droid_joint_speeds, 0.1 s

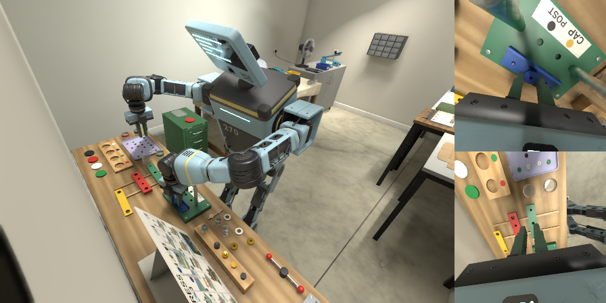R joints 109 68 -74 118 95 -104 -34, 416 -342 221, -1 -1 -100, -99 10 1, 15. L joints 112 5 -108 83 -87 72 95, 471 -28 43, -2 0 -100, -29 96 1, 27. Torso joints 443. Base. Camera 804 539 761, -62 -54 -58, -68 73 5

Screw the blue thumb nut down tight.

[0.00, 0.00, 0.00, 0.00, 0.00, 0.00, 0.01, 0.86, -0.05, 0.01, 0.07, -0.01, -0.03, 0.03, -2.14, 0.80, 0.000, 0.000, 0.000, 0.00]
